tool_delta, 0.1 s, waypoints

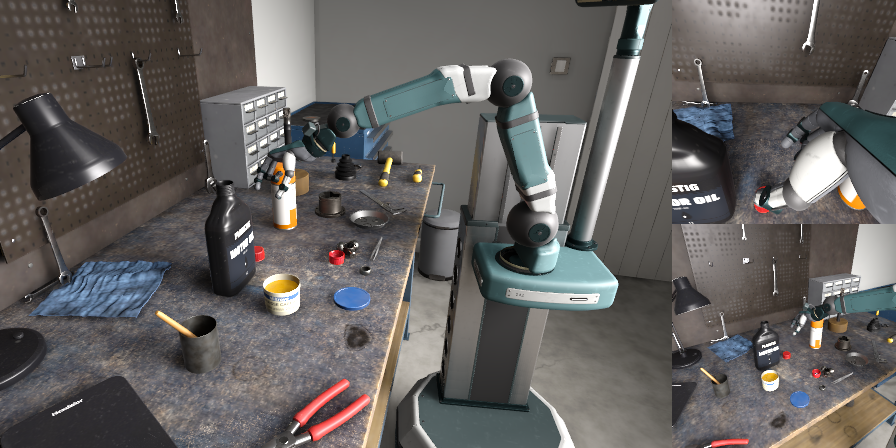R -159 358 982, -41 81 -42, -75 -4 66, 40, tips 15 9 125, 15 84 125, 6 44 74. Camera 1400, 0 42 91, 100 0 0

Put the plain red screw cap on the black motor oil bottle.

R425523563493512515499t500500500i500500500m500500500
